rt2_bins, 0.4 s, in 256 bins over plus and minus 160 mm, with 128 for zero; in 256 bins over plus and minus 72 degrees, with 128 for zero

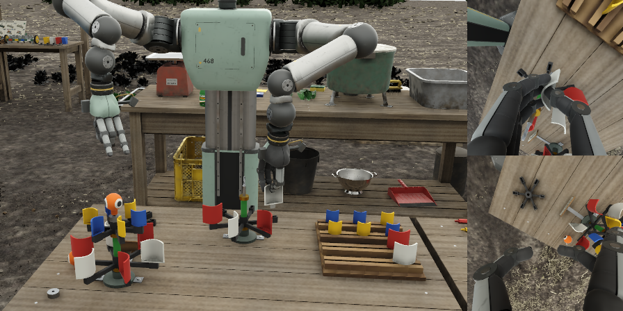R 554 -290 1132, -1 -1 -100, 81 59 -1, 36, tips 0 -27 129, 23 99 133, 0 26 131, -23 102 129. L 491 171 1002, -18 -8 -98, 87 46 -19, 0, tips 0 6 144, 23 0 144, 0 -9 148, -23 -3 145. Base. Camera 1872 167 1550, -95 -7 -31, -8 100 1

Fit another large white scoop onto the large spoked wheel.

0 128 128 128 128 128 128 183 128 128 128 128 128 128 128 128 128 128 128 128 122 122 115 126 128 118 254 128 128 128 128 128 128 128 129 128 128 128 128 128 128 128
